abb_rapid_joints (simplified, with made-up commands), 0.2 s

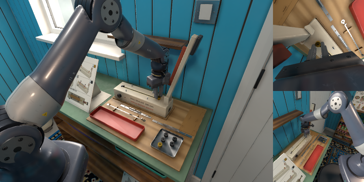R joints 43 59 64 0 57 105, 469 -389 103, 0 0 -100, -52 85 0, 19. Torso joints 584. Base. Camera -168 -311 600, 81 4 -59, 1 -100 -6
MoveAbsJ [43.5,59.3,63.8,-0.2,56.8,105.4], v10, fine, tool0;
g_MoveTo 18.7;
Set_torso [584.3];
Set_base [0.0,0.0,0.0];

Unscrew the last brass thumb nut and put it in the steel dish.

MoveAbsJ [43.5,58.9,64.7,-0.2,56.3,77.2], v20, fine, tool0;
g_MoveTo 15.7;
